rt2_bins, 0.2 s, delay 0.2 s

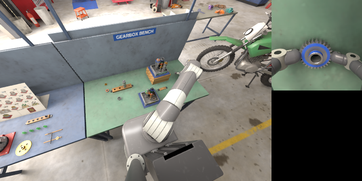R 485 -599 5, 0 0 -100, 83 -55 0, 50, tips 0 -39 158, 30 125 157, 0 34 161, -30 125 157. Base. Head -19 58. Camera 4 136 893, 51 -18 -84, -33 -95 0

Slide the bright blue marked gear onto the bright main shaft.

0 128 128 128 128 128 128 201 128 132 126 128 124 131 128 122 124 128 125 130 128 128 128 128 128
